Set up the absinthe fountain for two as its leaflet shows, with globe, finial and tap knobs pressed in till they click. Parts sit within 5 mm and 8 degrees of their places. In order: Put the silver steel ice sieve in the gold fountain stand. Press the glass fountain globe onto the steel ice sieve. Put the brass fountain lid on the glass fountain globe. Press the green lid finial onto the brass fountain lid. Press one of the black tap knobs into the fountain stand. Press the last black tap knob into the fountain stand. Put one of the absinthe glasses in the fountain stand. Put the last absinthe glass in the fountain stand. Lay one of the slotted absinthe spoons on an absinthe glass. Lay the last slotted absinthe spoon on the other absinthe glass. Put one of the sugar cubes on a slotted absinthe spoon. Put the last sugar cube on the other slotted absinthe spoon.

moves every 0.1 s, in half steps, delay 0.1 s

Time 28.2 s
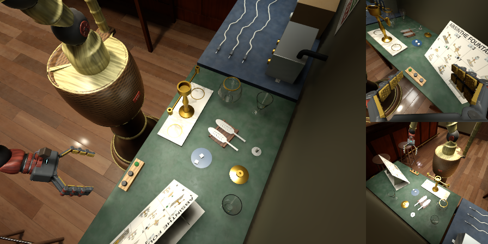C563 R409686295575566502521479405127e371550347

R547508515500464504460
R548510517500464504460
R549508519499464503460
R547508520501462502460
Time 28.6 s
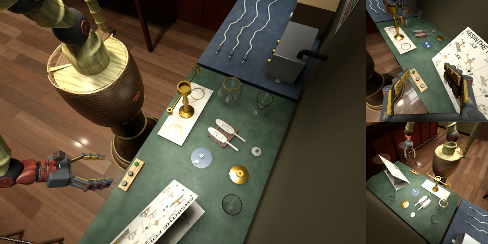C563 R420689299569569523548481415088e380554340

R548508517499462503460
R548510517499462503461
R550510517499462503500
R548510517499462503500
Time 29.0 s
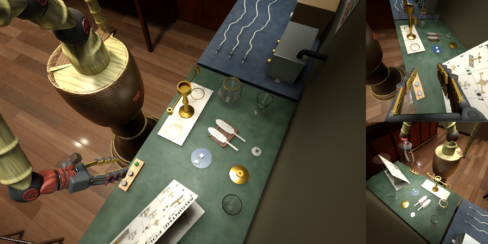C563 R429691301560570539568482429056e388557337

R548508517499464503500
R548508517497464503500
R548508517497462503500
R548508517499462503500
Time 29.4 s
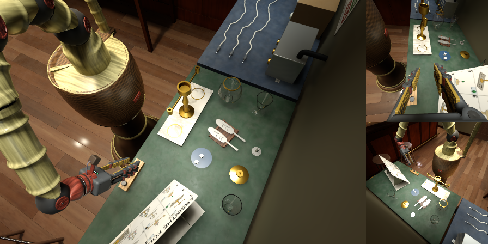C563 R440694304545572553585483450040e399561333

R550510517499462503500
R548510517496464502500
R548508517496464502500
R545508516496462502500
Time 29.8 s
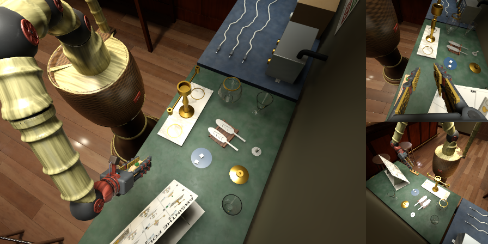C563 R450696307527574562596485476040e412565331

R547510515496462502500
R547510515496462502500
R549508515496462502500
R547508515496462502500
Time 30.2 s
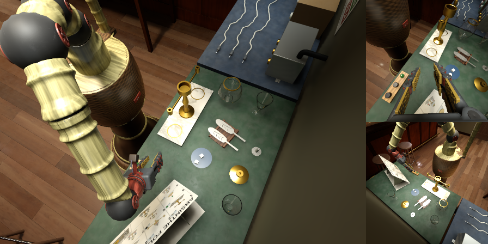C563 R462699310506576565599486507040e428571332

R548508517496462500500
R548510517496464500500
R547510515496464500500
R547510515496462500500
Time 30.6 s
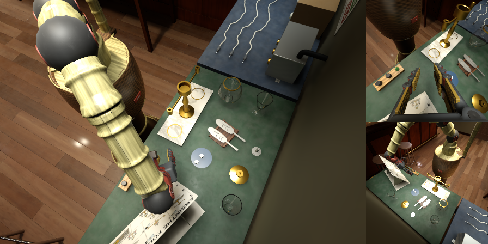C563 R471702313490577563594487531040e437574334

R548508513496462500500
R547508515496462500500
R547510515496462500500
R547510515497462499500
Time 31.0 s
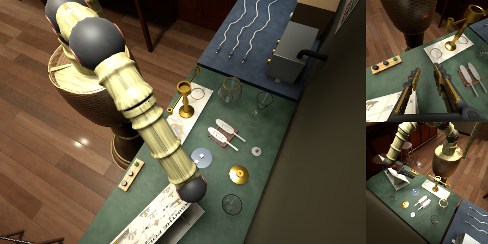C563 R481704315473579556582489556040e449579339

R549510515497462499500
R548508513495462498500
R546510514495462498500
R546510514495462498500
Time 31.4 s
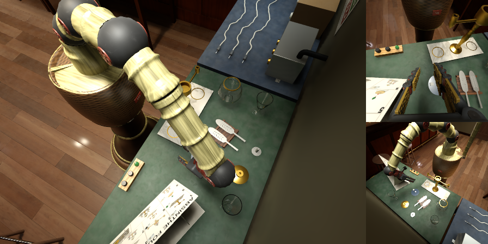C563 R493707318458580542560490579040e463585346

R547510515497462497500
R551508514497462497500
R549510515497462497500
R548510513497462497500
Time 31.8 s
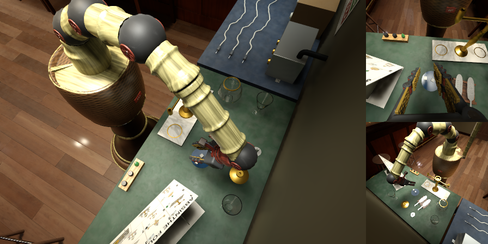C563 R503709320450581530539491591040e470589351

R548508513497462497500
R548508513497462497500
R548508513496462495500
R548510513498462494500
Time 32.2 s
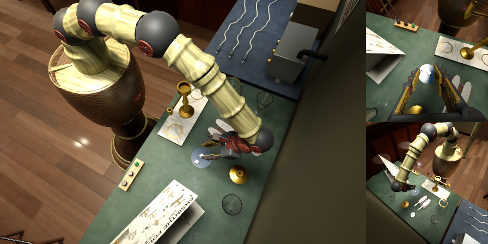C563 R513712322446583514513492599040e477593359

R549510515498462496500
R548510513498462496500
R548510511498462494500
R548508511498462494500
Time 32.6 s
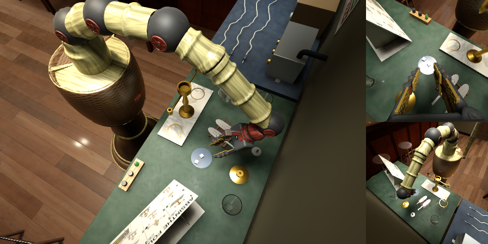C563 R524715325446584498485493599040e483596366

R550508512498462494500
R550508512498462494500
R550510512500460496500
R548510511500460496500
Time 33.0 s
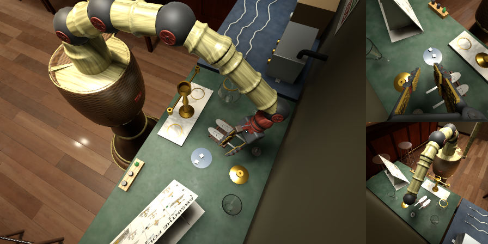C563 R537717328452586481455495589040e488599375

R548510511500462496500
R548508511500462494500
R549508510500462494500
R549508510500462496500
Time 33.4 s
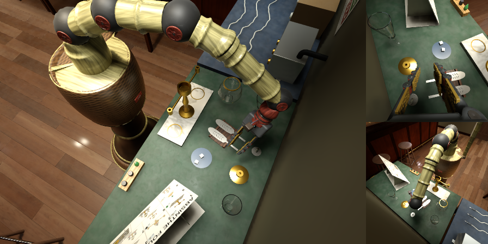C563 R546720330460587470435496576040e490600379

R549510510502462495500
R549510510502460495500
R548510511502460495500
R548510511502462495500
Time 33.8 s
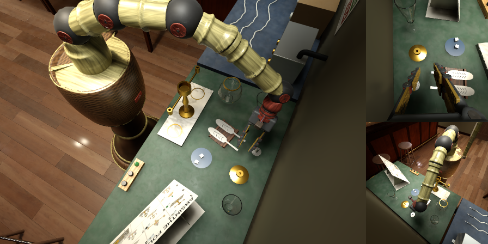C563 R559723332474588461414497551040e493602385

R548508511502462495500
R546508512502464495500
R541506509502468495500
R533506508503472497500
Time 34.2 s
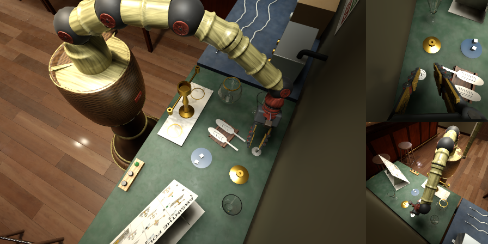C563 R568725335485589458405499530040e493602387

R524502505501480497500
R514500503501486497500
R507498501
hold
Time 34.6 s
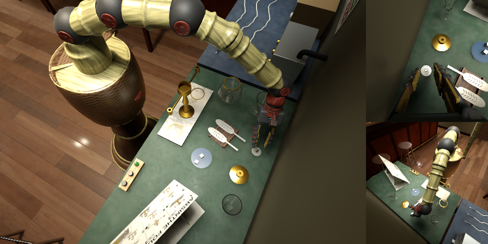C563 R573726336492590457401500517040e494603388

hold
hold
R497496499500498500500
hold
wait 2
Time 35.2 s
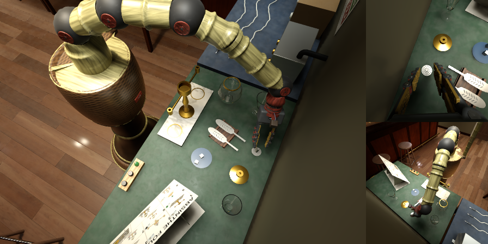C563 R573726336493590457401500516040e494603388

hold
R496494500
R493492499
R493492499
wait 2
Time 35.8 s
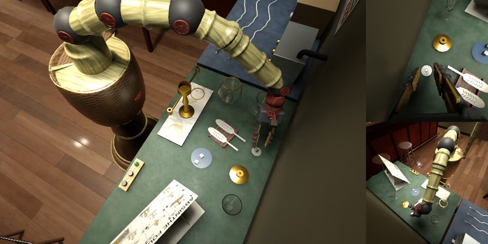C563 R573726336493590457401500516040e494602388

hold
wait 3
R498508496499502498488
R501522493
R501534491
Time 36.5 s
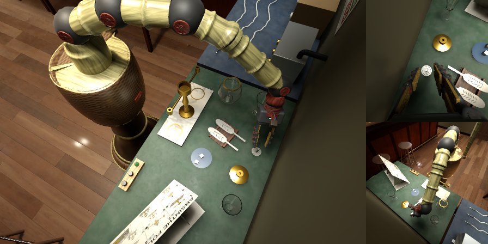C563 R573726336493590457401500517040e494603388

R501532491
R497530493
R495524493
R494518496
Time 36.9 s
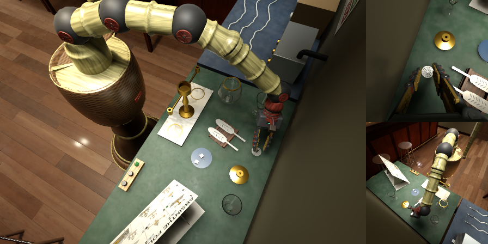C563 R574734334492590457401500517030e495610387

R495514498
hold
R497500499
hold
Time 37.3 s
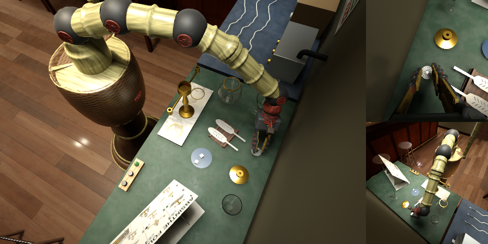C563 R573738334493590457401500517028e496613387

R497496499500500500472
hold
hold
hold
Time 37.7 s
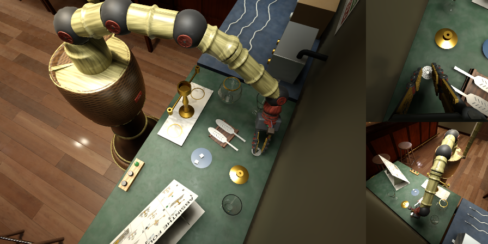C563 R574738333493590457401500517028e496614387

hold
hold
hold
hold
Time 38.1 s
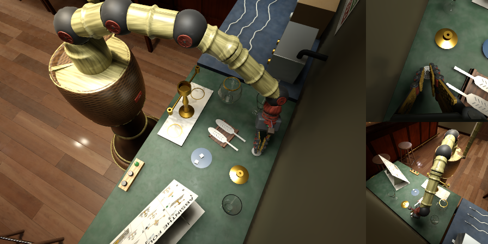C563 R574738334493590457401500517012e496613387

hold
hold
hold
hold
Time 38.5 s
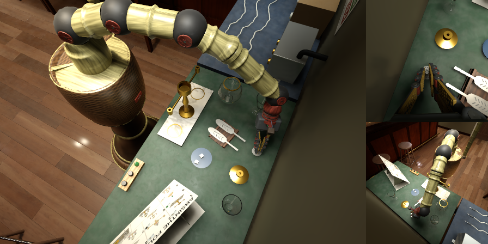C563 R574738333493590457401500517011e496614387

R496476500
R494454500
R487432505499498498500
R474426515500494500500
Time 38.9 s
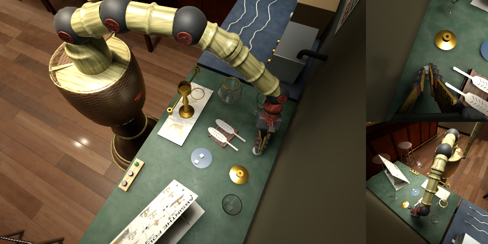C563 R574732334493590456401501517010e494606387

R454422530501488502500
R437426543501484502500
R426432552501482502500
R424432552501480502500
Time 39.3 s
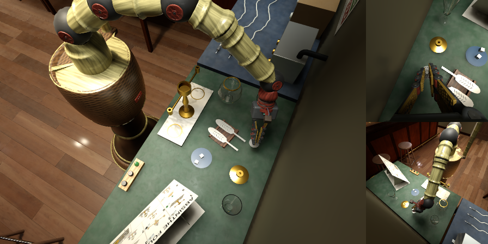C563 R564718341498590456400501507010e486583392

R425432550501480502500
R425434550501482502500
R425434550501482502500
R423434550502482504500
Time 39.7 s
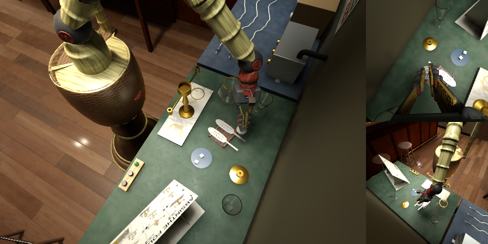C563 R550706350504590456400502494010e476567397

R423434550502484504500
R424436552501484502500
R426436552501486502500
R423436550501486502500
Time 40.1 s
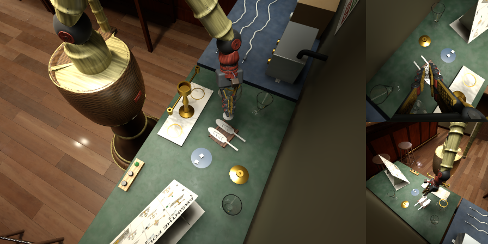C563 R535692361509590456402501481010e460550404

R423436550501486502500
R423438550501486502500
R423440550501486502500
R420444554501484502500
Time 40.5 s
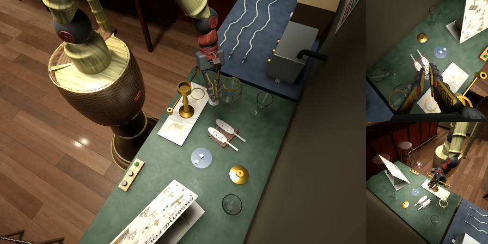C563 R519680372514589458404501471010e442537410

R417456555501480502500
R412470555501478502500
R411486553501474502500
R416498549502474504500e435478511
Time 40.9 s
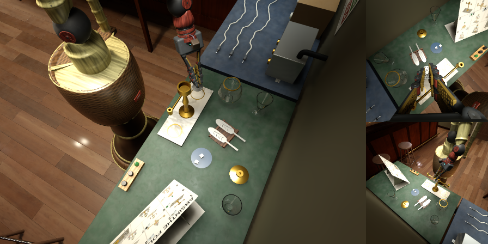C563 R502671384520589460409501458010e421528415

R428508542502476504500e452488509
R444512533503478501500e465494505
R461514522503484501500
R477506513503490501500
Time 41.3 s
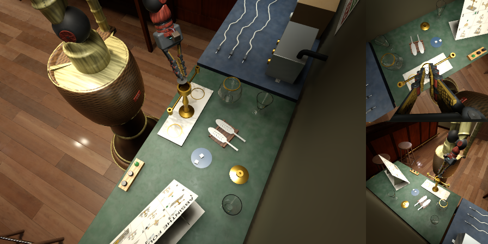C563 R487672393526589464418500442010e408525416

R487502505
R493500503500498500500
hold
hold
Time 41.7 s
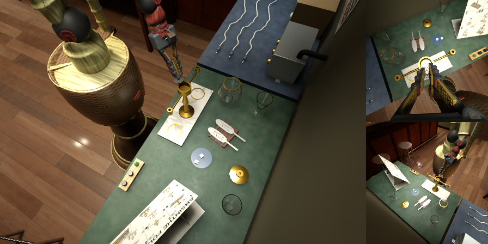C563 R485673395527590466421500439010e406525416

hold
hold
hold
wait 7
R506500489
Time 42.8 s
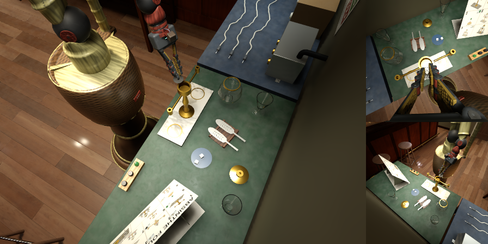C563 R484673395527590466421500438010e406525417

R514502481
R518504475
R518504475
R515508479
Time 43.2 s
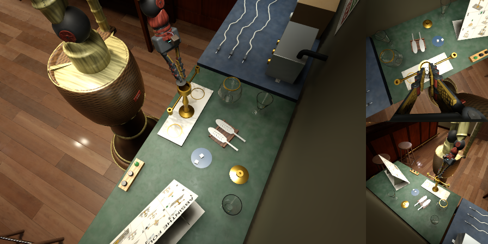C563 R488674391527590466421500438010e409526416

R509512485
R503516492
R499518498
R496522500
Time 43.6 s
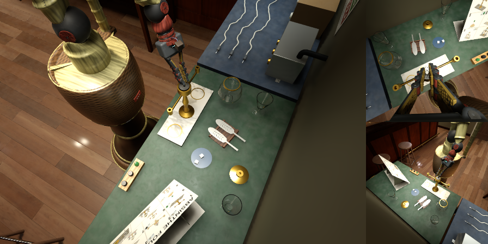C563 R490679389527590466421500439010e415529415

R497520499
R497518497
R497514499
R496508500
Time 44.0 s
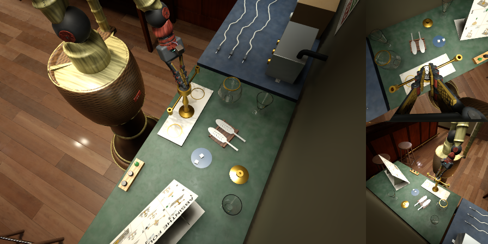C563 R490683388527590465421500438010e417531415

hold
hold
hold
R497498499500500500513
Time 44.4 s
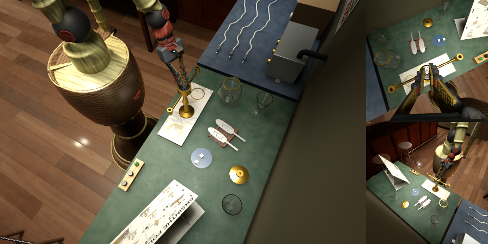C563 R490684389527590466421500438010e417532415

hold
hold
hold
hold
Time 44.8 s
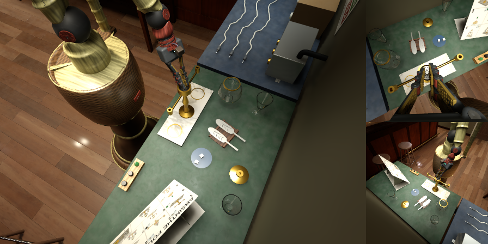C563 R490684389527590465421500438011e418532415

hold
hold
hold
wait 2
R496480502
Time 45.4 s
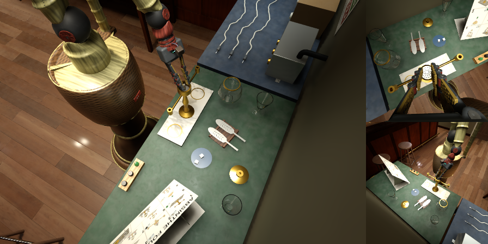C563 R490684389527590465421500438024e418532415

R498464505500500500540
R518460512499502498540
R544472519497504499540
R574494522497504499540
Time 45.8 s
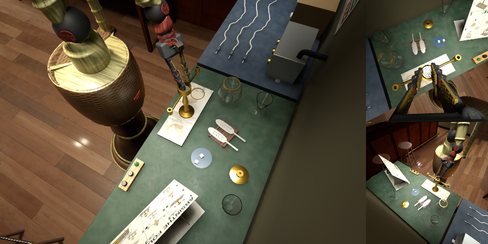C563 R492678390528590465421501439024e415529415

R590514526497504497540
R595526526497506497540
R589528529496506495540
R583532533496504495540
